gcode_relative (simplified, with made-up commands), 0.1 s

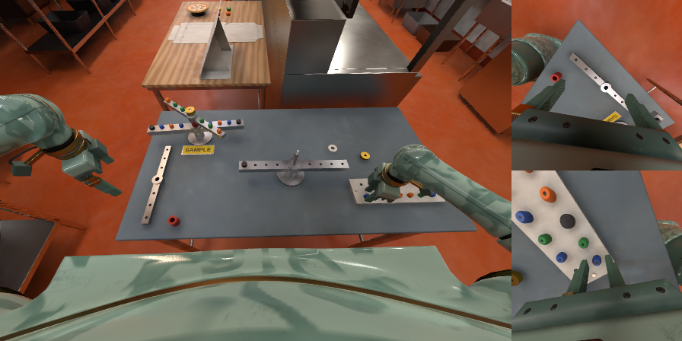R 338 -409 38, 0 -1 -100, -94 35 -1, 30. L 354 394 187, 0 -2 -100, 87 50 0, 110. Base. Camera 102 -2 617, 51 -1 -86, -3 -100 0

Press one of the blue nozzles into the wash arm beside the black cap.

T1 G91 G1 X0.5 Y-0.1 Z-1.6
